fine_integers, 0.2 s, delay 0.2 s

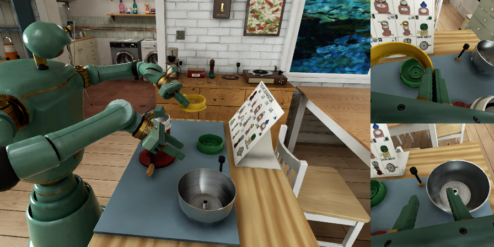R 654 -209 203, 78 14 -60, 17 -99 0, 50. L 646 119 232, 77 -36 -53, -43 -90 -1, 3. Base. Camera 720 -783 593, -8 89 -45, 100 9 1
65406,-20927,20306,-27340,-2329,-13558,5026,64643,11877,23163,25187,-5712,13920,338,0,0,0

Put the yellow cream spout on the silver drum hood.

65392,-20935,20319,-27338,-2330,-13559,5026,59622,4454,27533,26304,-3380,14535,0,-4,9,0
